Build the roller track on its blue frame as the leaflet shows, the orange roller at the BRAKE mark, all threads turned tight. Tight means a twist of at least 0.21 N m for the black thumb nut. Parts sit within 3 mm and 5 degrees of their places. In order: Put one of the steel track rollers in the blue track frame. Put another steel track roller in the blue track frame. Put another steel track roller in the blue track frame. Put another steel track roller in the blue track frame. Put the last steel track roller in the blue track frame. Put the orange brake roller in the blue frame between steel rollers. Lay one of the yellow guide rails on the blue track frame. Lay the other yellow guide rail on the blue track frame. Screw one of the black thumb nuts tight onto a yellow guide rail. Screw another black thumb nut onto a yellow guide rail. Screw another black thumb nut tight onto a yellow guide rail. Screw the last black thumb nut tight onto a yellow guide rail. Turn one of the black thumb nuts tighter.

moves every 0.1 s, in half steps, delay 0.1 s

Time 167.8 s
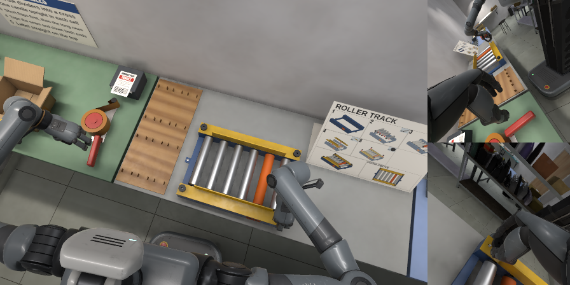C569 R561778288501600501478501402019t517528623i525564625m506565624r486543556e581702233 L378753348500600500402500521043t517483624i526424625m506424625r487460566e329704273

R506514497t501516496
R506516497500498500500
R504514497
R500510500
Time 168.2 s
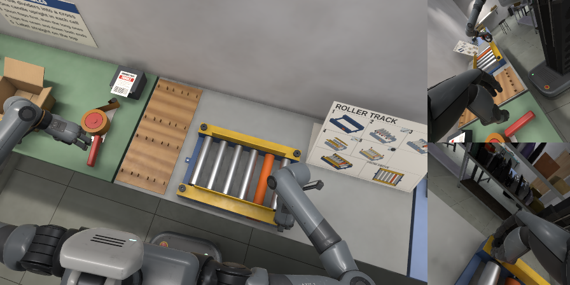C569 R562781288501600501479501402019t516528623i525563625m506565624r486543556e581703233 L378753348500600500402500521043t517483624i526424625m506424625r487460566e329704273

R498506500t501515496
R498504498t501514496i500493498m500493498
R500504498t501513497
R500504498
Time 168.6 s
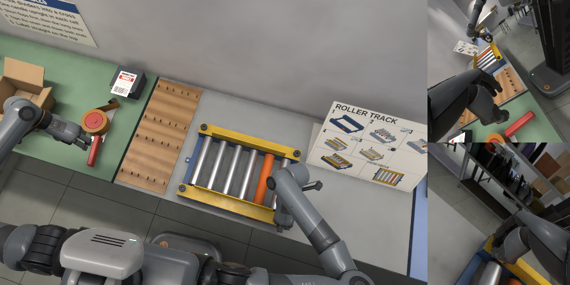C569 R561782288501600501479501402019t516528623i525563625m506565625r486543556e581704233 L378753348500600500402500521043t517483624i526424625m506424625r487460566e329704273

R500506498i500494498
R500506500500504500500t501512497m500493498
R498502500500526500500m500494498
R498502500500550500500t502511497i500495499
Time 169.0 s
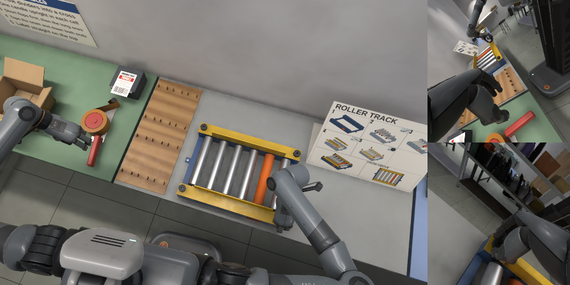C569 R561783287501600501476501403019t516528624i525564624m506565625r486543556e581704233 L378753348500600500402500521043t517483624i526424625m506424625r487460566e329704273

R500504500498572500500t502512497i500494499 L500500500
R500502500498584500500
R500502500500578500500
R502502500500564500500
